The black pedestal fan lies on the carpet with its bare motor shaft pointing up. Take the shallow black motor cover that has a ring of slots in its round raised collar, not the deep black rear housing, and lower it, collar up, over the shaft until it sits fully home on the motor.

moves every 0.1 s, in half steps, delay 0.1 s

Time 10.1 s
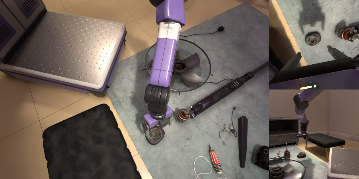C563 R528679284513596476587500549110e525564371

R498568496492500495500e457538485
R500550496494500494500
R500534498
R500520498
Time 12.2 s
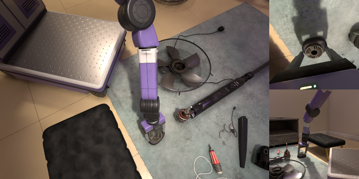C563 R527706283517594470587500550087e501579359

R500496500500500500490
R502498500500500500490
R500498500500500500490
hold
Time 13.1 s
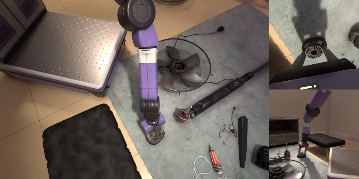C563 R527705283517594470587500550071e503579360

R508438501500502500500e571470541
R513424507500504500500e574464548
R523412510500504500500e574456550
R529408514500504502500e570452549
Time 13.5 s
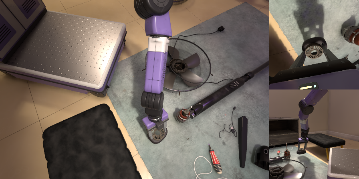C563 R530692283517594470588500548071e515573367

R533410517500504502500e564450545
R537410517500504500500
R539412517500506500500
R539412517
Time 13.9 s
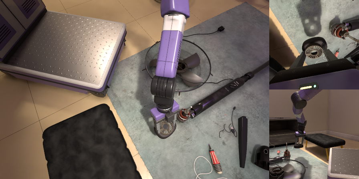C563 R537672287516594469589500545071e529563378

R537420515502504502500e540446529
R533430513502504502500e536446521
R525446510e525458516
R517460507500502500500
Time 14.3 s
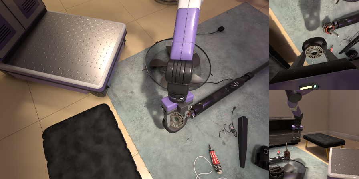C563 R545656291515594469590500543071e538551385

R510476503
R506486502
hold
R500496500
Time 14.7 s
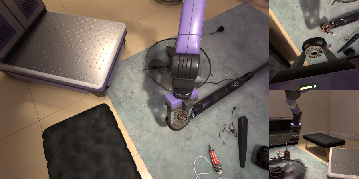C563 R547652291514594469591500542071e541548388

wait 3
R513498511
R528498526500502500500
R543498539
R556500546500502500500e511486537
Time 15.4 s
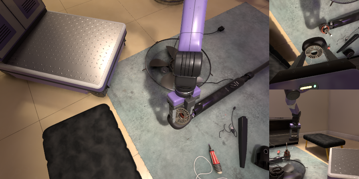C563 R550652294514594469591500542071e541547390

R562506551500504500500e509486537
R564516553e505496534
R549542542500502500500e495516516
R532568528500502500500e484536497
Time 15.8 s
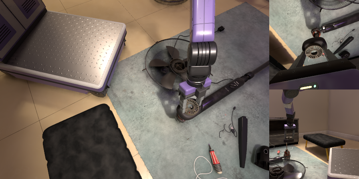C563 R564655306513594469592500540071e542546398

R515582513500502498500e474548480
R504584506e470552470
R500574502
R498560500
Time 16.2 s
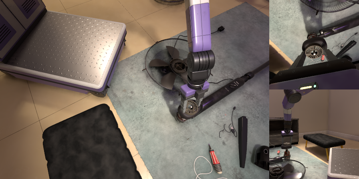C563 R567671309513594468592500538071e538555394

R498542498
R500528500
R500516500
R500506500
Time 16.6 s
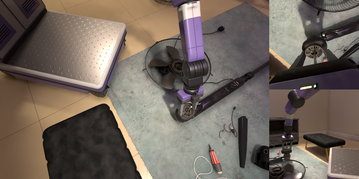C563 R567682309513594468592500538071e533562390

hold
hold
hold
R498504502
hold
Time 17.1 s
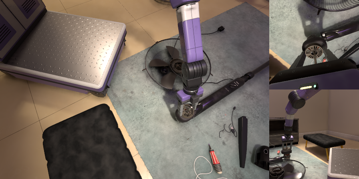C563 R567683309514594467592500538071e532563390

hold
hold
R498502502
hold
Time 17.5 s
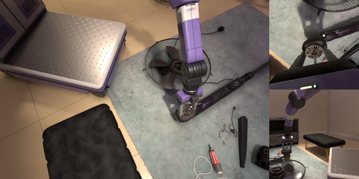C563 R567683309513594468592500538071e532563389

R500498500
R500504500502500502500
R498508500
R498508502502500500500
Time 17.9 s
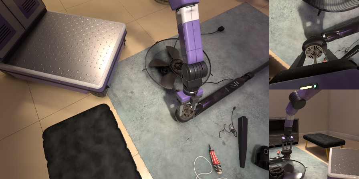C563 R567685309512594469592500538071e531564388

R500508502504500500500
R498510502
R498512502502498502500
R498510504
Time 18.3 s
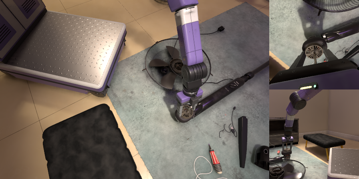C563 R567685309513594470592500539071e530564387

hold
R496506506
R496506504504500500500
R496506504
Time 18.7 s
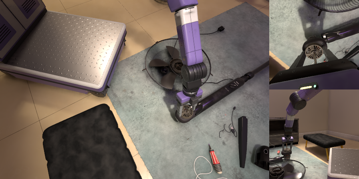C563 R567686309513594470592500539071e530564387

R500498500500500500500
hold
hold
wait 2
R500500500
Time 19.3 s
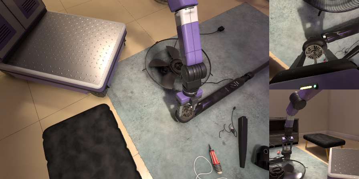C563 R567686309513594470592499539071e531564387

R500502500
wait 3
R500504500
hold
R500506500
hold
R498506502
hold
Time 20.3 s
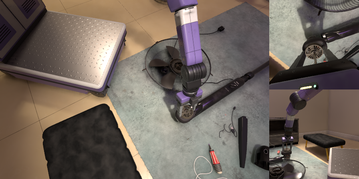C563 R567686309514594470592499539071e530565387

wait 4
R498504502
R498502502
R496502502
hold
hold
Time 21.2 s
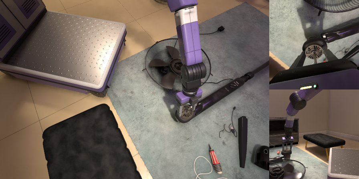C563 R567686309514594470592499539071e530565387

R498502502500500502500
hold
hold
R498504502
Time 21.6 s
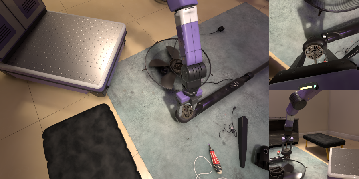C563 R567686309513594469592500539071e530565387

R500504500
R500504498
R496502500
R494502500
R494502500
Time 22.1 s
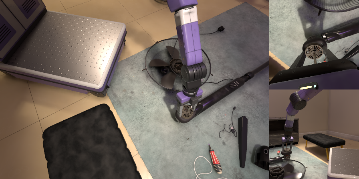C563 R567686309513594469592500539071e530565387

R494504502
R494504502
R494502504
R496502506
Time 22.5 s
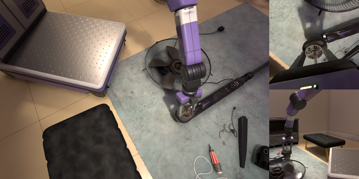C563 R567686309514594469592500539071e530565387

R498504506
hold
R500504506
R503504508
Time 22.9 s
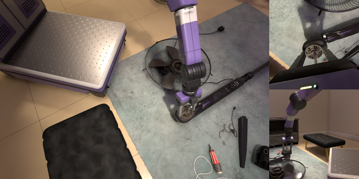C563 R567686309513594469592500539071e530565388

R504504506
hold
R504504504
R502502502
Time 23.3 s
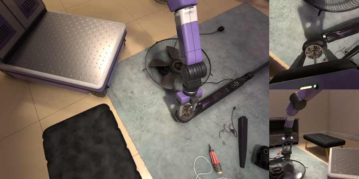C563 R567686309513594469592500539071e530565388

R502502500
R504502498
R502502498
R498502498
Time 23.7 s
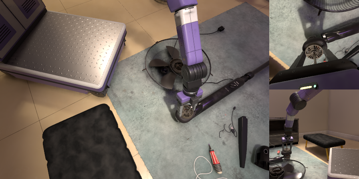C563 R568686309513594469592500539071e530565387

R496502498
R494502498
R492502499
R490502499
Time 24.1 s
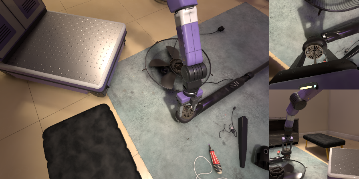C563 R567686309513594470592500539071e530565387

R490502501
R490502503
R488502505
R488504503
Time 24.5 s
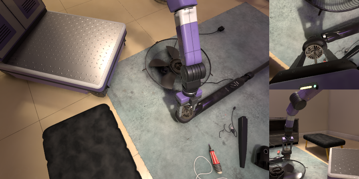C563 R567686309514594470592499540071e530565387

R488504503
R490504505
R488504507
R490506507
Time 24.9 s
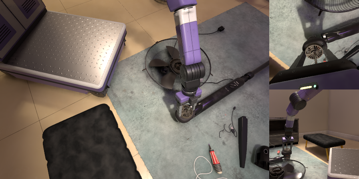C563 R567686309514594469592499540071e530565389

R492506507
R494506506
R496504506
R499504508
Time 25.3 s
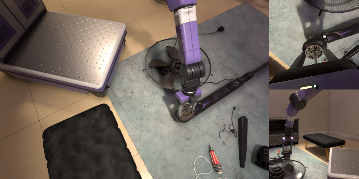C563 R567686309514594469592500539071e530565389

R501504508
R503504508
R505504508
R506504506
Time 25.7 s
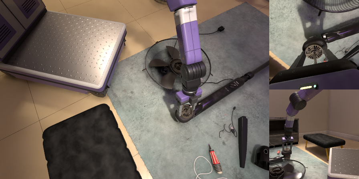C563 R567686309513594469592500539071e530565388

R508504505
R509504507
R511504507
R510502505
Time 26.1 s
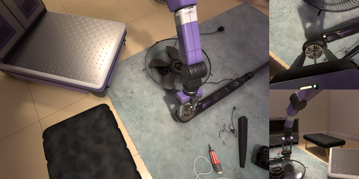C563 R567686309512594469592501538071e530565388

R510502503
R508502501
R506502502502502498500
R502500502502504498500
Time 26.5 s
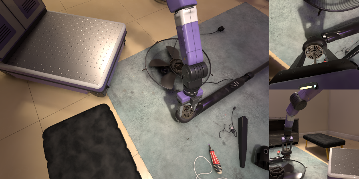C563 R568686309512594469592501539071e530565387

R500502502
R498500500502502500500
R496502500
hold
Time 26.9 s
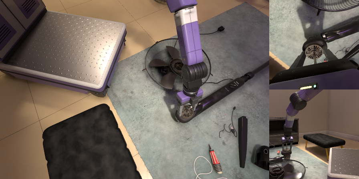C563 R567686309512594470593500537071e530565387

hold
hold
R494502496
hold
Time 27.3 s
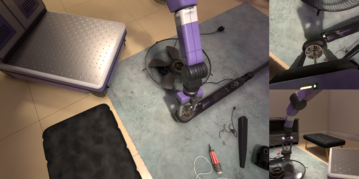C563 R567686309512594470593499536071e530565387

R494504496
hold
R492502497
hold
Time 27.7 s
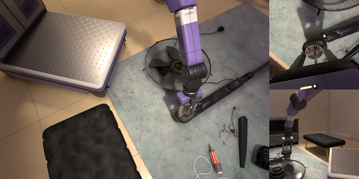C563 R567686309513594470593499536071e530565387

R490502497
R486502495
hold
R482504497
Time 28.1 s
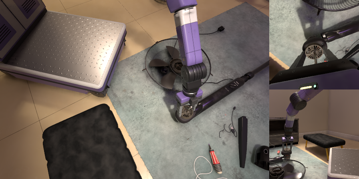C563 R567686309513594470593499537071e530565387

hold
R486504499
R488504499500500504500
R492506501500498504500
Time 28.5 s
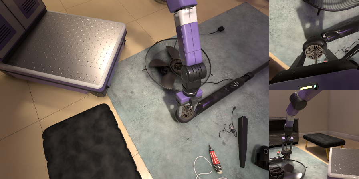C563 R567686309513594470593499537071e530565387

R496506500500498502500
R498504500500498502500
R498504502
R500504502
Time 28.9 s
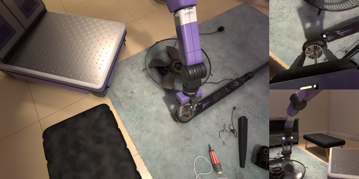C563 R567686309513594469593500538071e530565387

R500502502
R498502504
hold
R496502504
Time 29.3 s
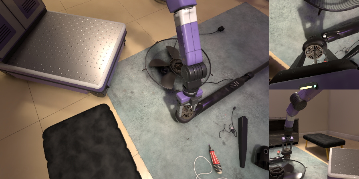C563 R567686309513594469592500538071e530566388

hold
R496504506
R494504506
hold
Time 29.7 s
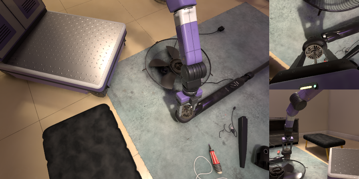C563 R567686309513594469592500538071e530566388

R495504508
R495504510
hold
R497504510
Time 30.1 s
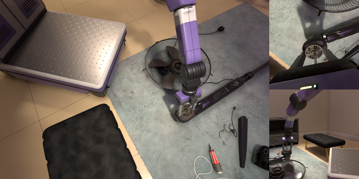C563 R567685309513594468592500538071e530566389

hold
R499504512
R503504510
hold
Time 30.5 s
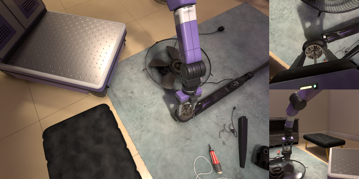C563 R567685310513594468593500537071e530566390

R505504510
R509504511
R511504511
R513504513
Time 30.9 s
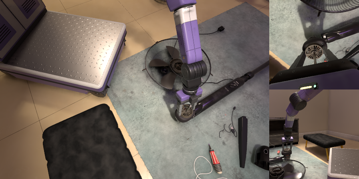C563 R567685310512594468593501537071e530566389

R511504511504500498500
R509504509504504498500
R504502506504506498500
R502502506
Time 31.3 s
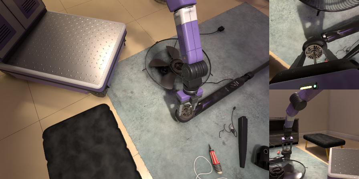C563 R567685310511594468594501534071e530566389

R500504502504502500500
R498502502
R498502504
R500504506
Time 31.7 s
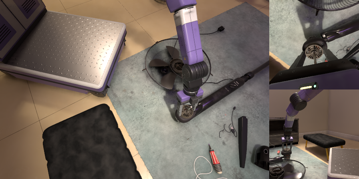C563 R567686309511594469594500533071e530566388

R500504504
R500504504502498500500
hold
R500504502
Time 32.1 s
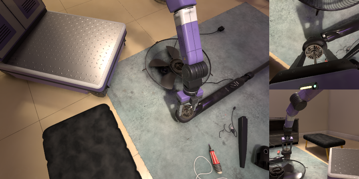C563 R567686309512594468594500534071e530566388

R498502502
hold
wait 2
R500502500
R502504500
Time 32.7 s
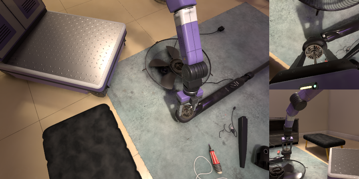C563 R567686309512594469594499534071e530566388

R504502500
hold
R504502498
R506502498
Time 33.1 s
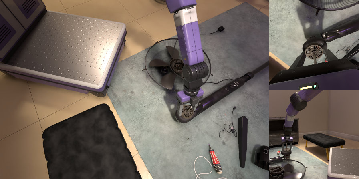C563 R568686309511594469594500534071e529566388

R508502497
hold
R506500498
R508500497
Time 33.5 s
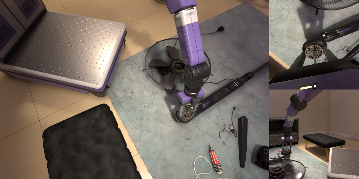C563 R568685308511595470594500533071e529566386

R508500495
R506500496
R504500498498500498500
R502502500
